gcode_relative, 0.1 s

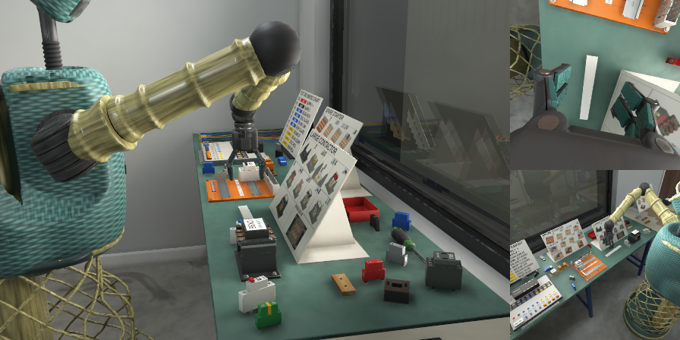R 579 57 129, 0 0 -100, 97 -26 0, 85. Base. Camera 147 -1382 565, 29 92 -27, 95 -31 -3

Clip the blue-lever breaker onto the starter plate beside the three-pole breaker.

G91 G1 X-7.6 Y-22.3 Z-0.4 A0.1 B-0.1 C-1.0 S84.5
